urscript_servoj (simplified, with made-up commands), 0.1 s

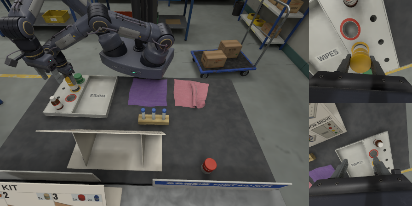R joints -9 35 6 78 -24 74 17, 531 -156 289, -1 0 -100, 9 -100 0, 69. L joints -50 81 9 55 -23 63 58, 383 -279 106, 0 1 -100, -16 -99 -1, 50. Torso joints 582. Base. Camera 834 463 747, -59 -23 -77, -38 93 1
right: servoj([-0.1619, 0.6165, 0.0973, 1.3602, -0.4151, 1.2855, 0.2927])
right: rq_move(94)
left: servoj([-0.8801, 1.4115, 0.1546, 0.9561, -0.4090, 1.1065, 1.0073])
left: rq_move(138)
set_torso([0.582])
set_base([0.000, 0.000, 0.0000])

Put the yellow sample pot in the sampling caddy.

left: servoj([-0.8773, 1.4120, 0.1527, 0.9645, -0.4104, 1.0941, 1.0086])
left: rq_move(147)
